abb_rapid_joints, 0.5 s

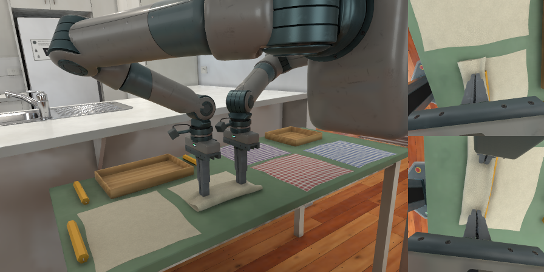R joints 84 15 -115 119 71 -71 27, 423 -14 35, 0 0 -100, 99 -15 0, 3. L joints 90 29 -124 124 70 -63 1, 444 128 35, 0 0 -100, 99 -15 0, 2. Torso joints 681. Base. Camera -165 616 413, 75 -61 -25, -64 -77 -5
T_ROB_R: MoveAbsJ [84.0,15.0,-114.5,118.8,71.3,-70.5,27.0], vmax, fine, tool0;
T_ROB_R: g_MoveTo 2.8;
T_ROB_L: MoveAbsJ [90.4,28.8,-123.5,123.6,70.1,-62.6,0.7], vmax, fine, tool0;
T_ROB_L: g_MoveTo 2.0;
Set_torso [680.7];
Set_base [0.0,0.0,0.0];

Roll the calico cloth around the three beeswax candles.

T_ROB_R: MoveAbsJ [84.1,15.4,-114.5,117.5,71.9,-70.1,25.3], vmax, fine, tool0;
T_ROB_R: g_MoveTo 6.4;
T_ROB_L: MoveAbsJ [90.4,28.6,-123.3,122.1,70.8,-62.2,-0.6], vmax, fine, tool0;
T_ROB_L: g_MoveTo 6.0;
